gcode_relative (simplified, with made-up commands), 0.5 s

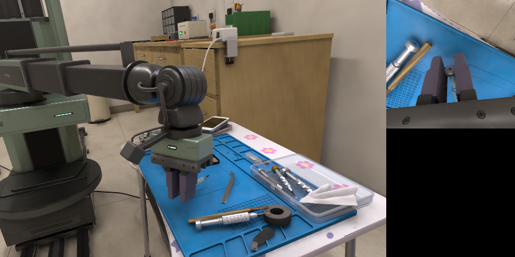R 783 355 47, 8 -11 -99, -81 -59 0, 14. Camera 1170 236 303, -88 34 -33, 38 92 -7

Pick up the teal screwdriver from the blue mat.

G91 G1 X1.4 Y-2.5 Z34.2 A-22.6 B-15.5 C3.0 S0.1
